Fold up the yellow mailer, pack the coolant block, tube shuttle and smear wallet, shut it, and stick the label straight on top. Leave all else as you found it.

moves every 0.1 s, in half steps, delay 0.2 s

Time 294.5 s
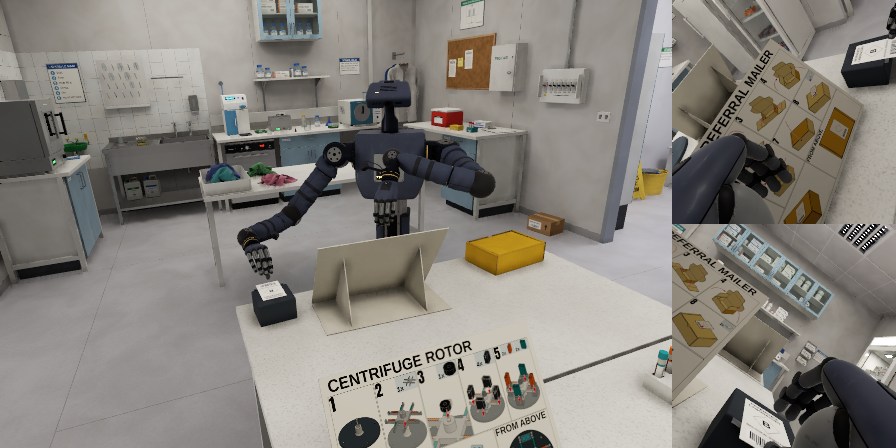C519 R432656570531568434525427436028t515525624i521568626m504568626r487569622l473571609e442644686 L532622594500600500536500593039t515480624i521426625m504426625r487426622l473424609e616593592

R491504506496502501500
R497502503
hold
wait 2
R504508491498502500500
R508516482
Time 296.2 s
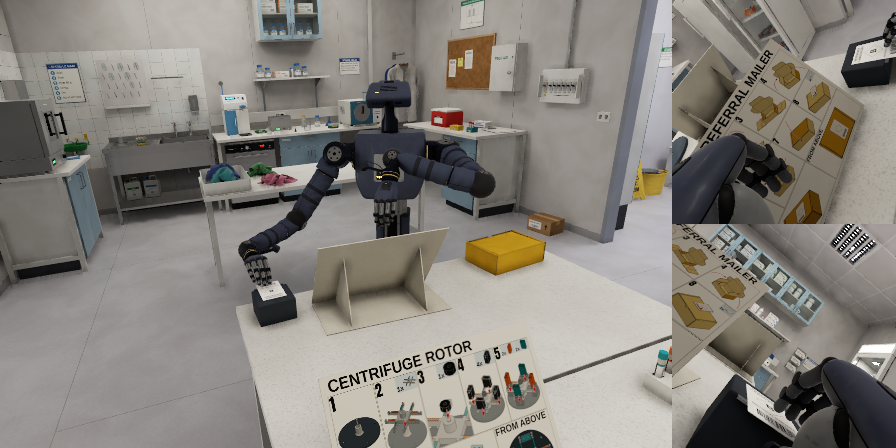C519 R432663564529564429524423441028t515525624i521568626m504568626r487569622l473571609e449647679 L532622594500600500536500593039t515480624i521426625m504426625r487426622l473424609e616593592

R500498500t500504500i500497500m500497500r500496500l500497500
Rt501505499i500496499m500498499
R500496500t500503500i500496500m500496500r500497500l500497500
Rt500502500i500498500m500498500r500497500l500496500
R500496502t500505499i500497499m500498499r500495500l500494500
R500496502t500504500i500496500m500496500
R500494500i500496500m500495500r500495500l500495500
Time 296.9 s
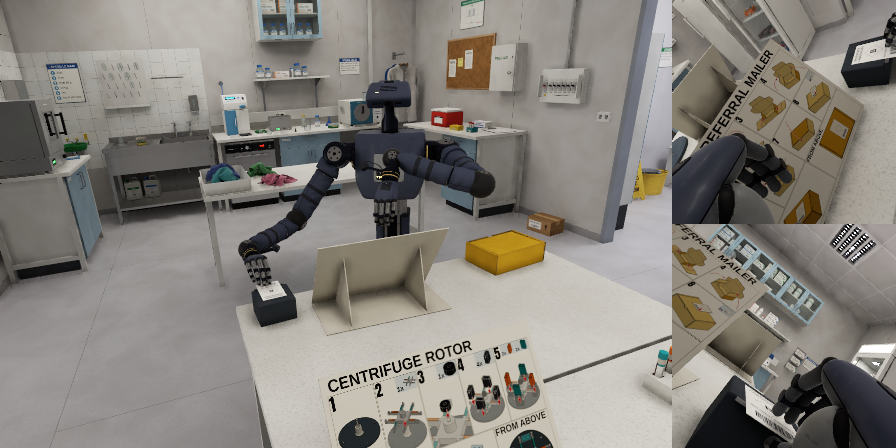C519 R432663564529564429524423441018t515530624i521563626m504564626r487563622l473565610e449647679 L532622594500600500536500593039t515480624i521426625m504426625r487426622l473424609e616593592

Rt500502500i500496500m500495500r500496500
R500496500t500503500i500495500m500494500r500495500l500494500
R500496500t500504500i500496500m500495500r500494500l500494500
R500496500i500495500m500495500r500494500l500495500
Rt500504500i500495500m500495500
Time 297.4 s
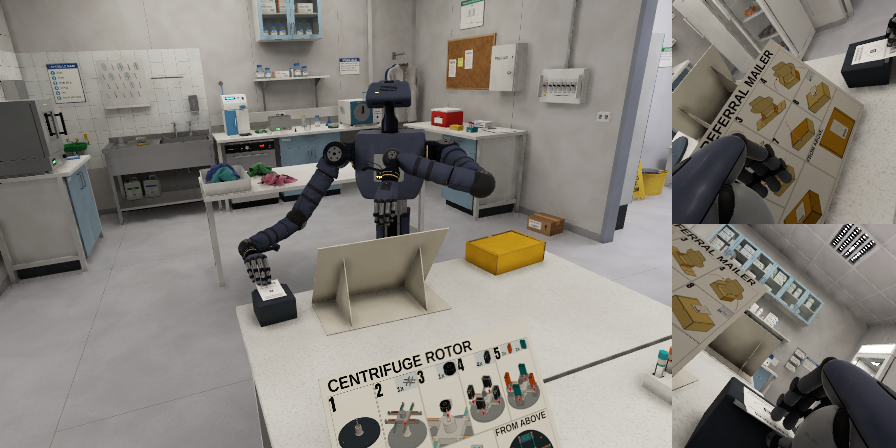C519 R432661565529564429524423441006t515535624i521556625m504556626r487556622l473557610e448647680 L532622594500600500536500593039t515480624i521426625m504426625r487426622l473424609e616593592

Rt500504500m500499500
Rt500501499i500499499m500499499r500497500l500497500
R502498500t501506498i499496498m500497498r500496500l500495500
R502486498496500499500t501511496i499494497m500495498r500498499
R503474495493500497500t501514495i499493497r501497498e498498500
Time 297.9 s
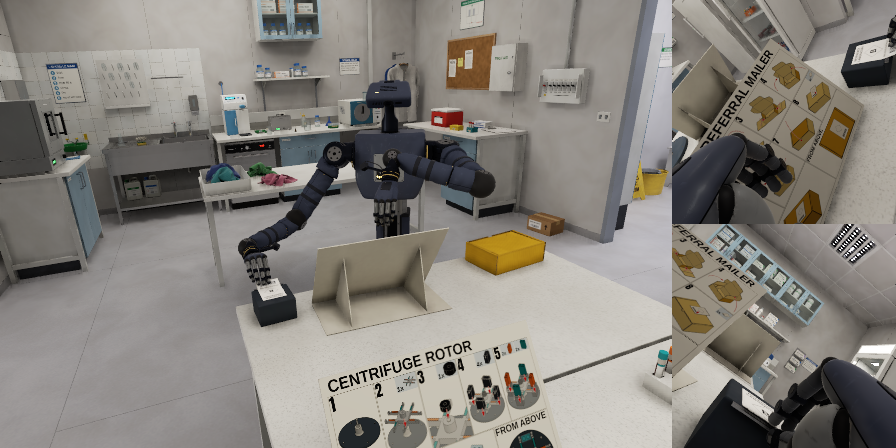C519 R432661565529564429524423441001t515537624i521553626m504553626r487550622l473552610e448647680 L532622594500600500536500593039t515480624i521426625m504426625r487426622l473424609e616593592

R503466495489500494500i500494498r501496498e500498498
R501466496489500494500r500498499e503500497
R502466498489500496500i500493498m501496498
R502464500489500496500
R500466502491500496500i499493497
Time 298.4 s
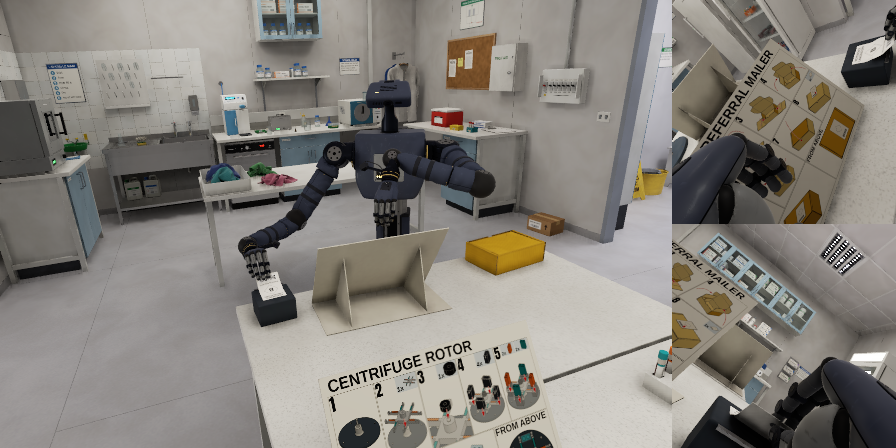C519 R432654563530557424521418447000t515540623i521551625m503551625r488546620l473549610e449647679 L532622594500600500536500593039t515480624i521426625m504426625r487426622l473424609e616593592

R499466504491500496500
R497466507491500496500
R497466507493500497500
R498466509493500497500
R498468509
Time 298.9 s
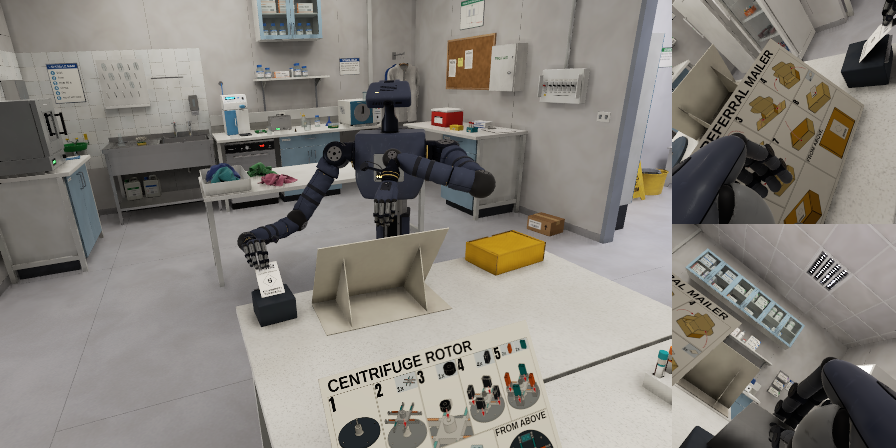C519 R432645564532550420519413454000t515540623i521551625m504551625r487547620l473549610e449648679 L532622594500600500536500593039t515480624i521426625m504426625r487426622l473424609e616593592

R499480506498500498500
hold
hold
hold
R538486506500502500500
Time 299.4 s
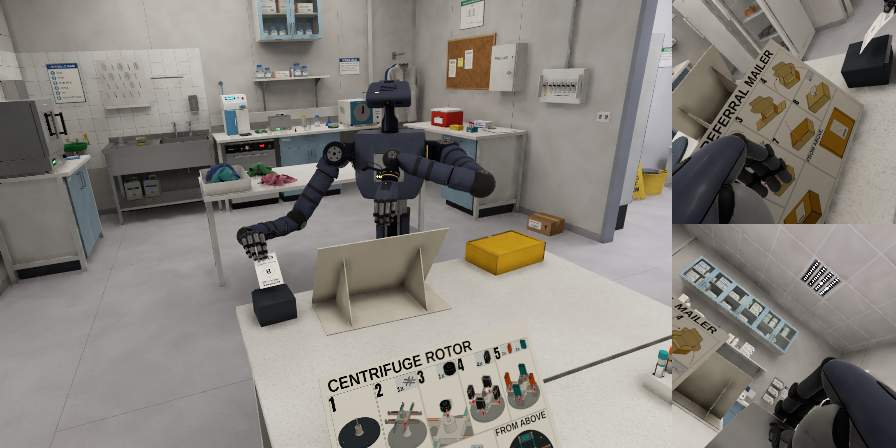C519 R432639565533547418517412456000t515540623i521551625m504551625r487547620l473549610e449647681 L532622594500600500536500593039t515480624i521426625m504426625r487426622l473424609e616593592

R579472514500504502500e512518548
R598468520500506502500
R596470520
R596474518502504500500
R594476517502504500500
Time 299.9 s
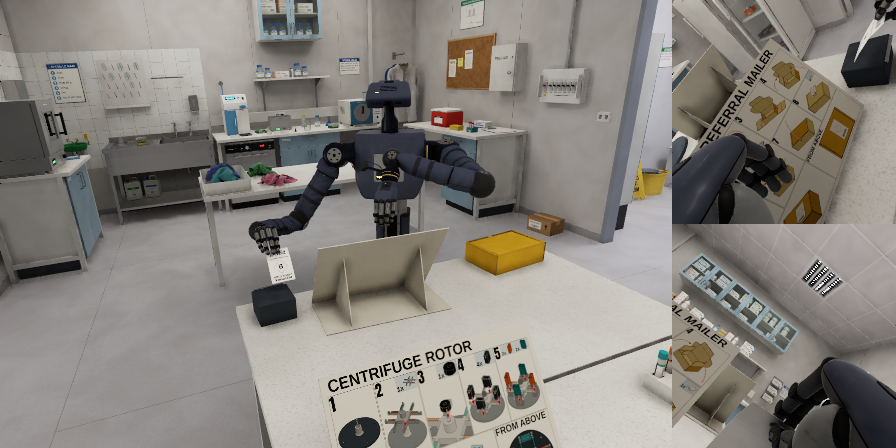C519 R447633568530548417517412456000t515540623i521551625m504551625r487547620l473549610e451651691 L532622594500600500536500593039t515480624i521426625m504426625r487426622l473424609e616593592

R585478516502504502500e473480536
R575480515502504502500
R570482513502502502500e472480514
R572482513502502500500e530524498
R572480513504502499500e581556487
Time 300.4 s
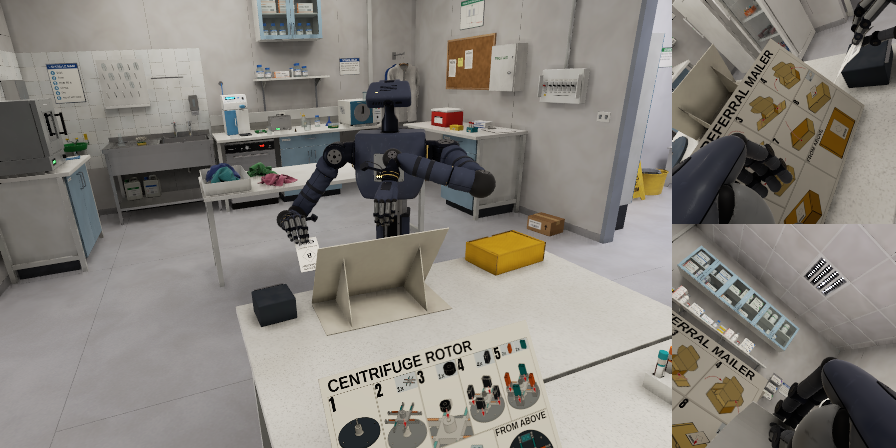C519 R470628573526550417516413453000t515540623i521551625m504551625r487547620l473549610e445646699 L532622594500600500536500593039t515480624i521426625m504426625r487426622l473424609e616593592

R577480514502504500500
R588482518500506500500
R594488521498506500500
R597494522493506497500e608532509
R575498517491504498500e571516517
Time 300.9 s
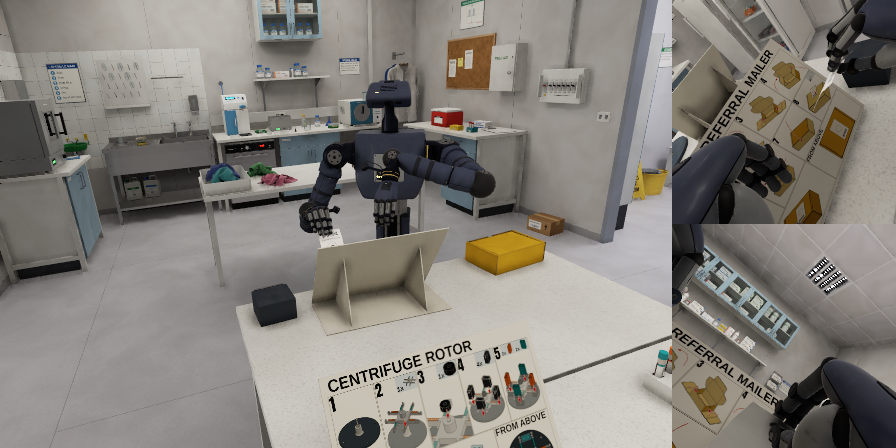C519 R491623577523550417514414452000t515540623i521551625m504551625r487547620l473549610e473661696 L532622594500600500536500593039t515480624i521426625m504426625r487426622l473424609e616593592

R537498508e529506510
Re502500502
hold
hold
hold
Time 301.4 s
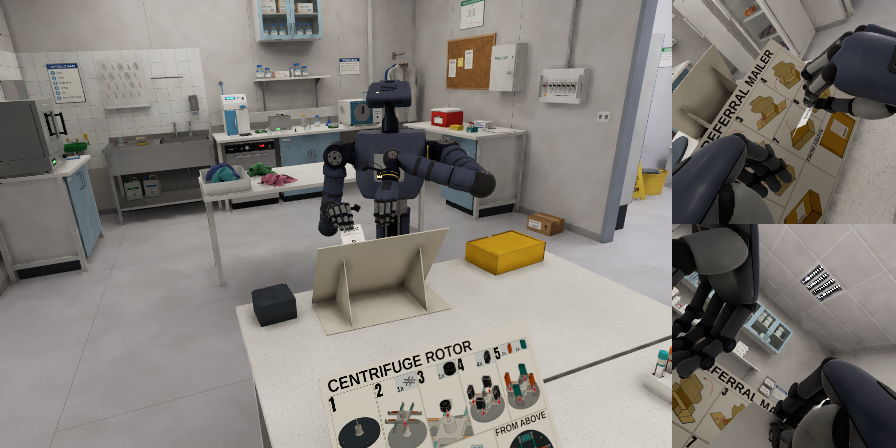C519 R504622580522547414512412455000t515540623i521551625m504551625r487547620l473548610e482663698 L533622594500600500536500593039t515480624i521426625m504426625r487426622l473424609e616593592

B499500499
B494500493
B483500482
B469501468
L498496511 B458502456
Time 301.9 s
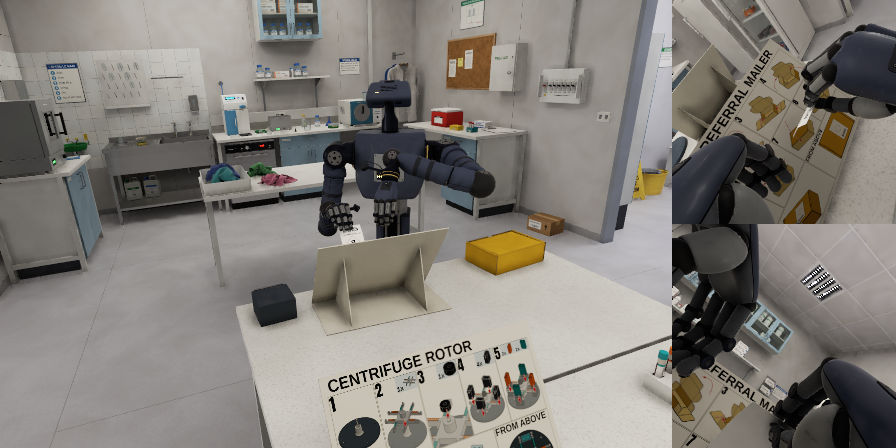C519 R502622581521547414512412454000t515540623i521551625m504551625r487547620l473549610e482663703 L531622595500600500537500593039t515480624i521426625m504426625r487426622l473424609e614593593

R499494513 B448502447
B441503441
B437504434
R501498502500502500500 L501498502 B436504432
B436504435
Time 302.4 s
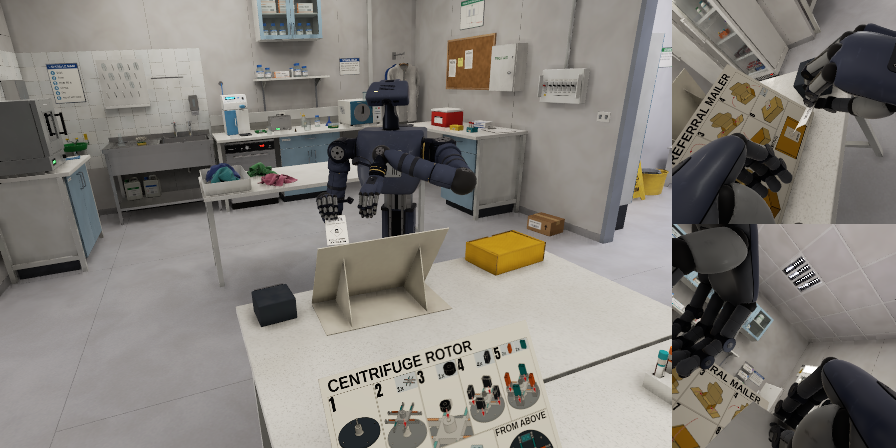C519 R488622619504547412503412453000t515540623i521551625m504551625r487547620l473549610e492663744 L519622627500600500553500584039t515480624i521426625m504426625r487426622l473424609e599593610

R503500501 B440503439
L503500498 B446503445
B455502454
R500502493 B466501466
B479501479
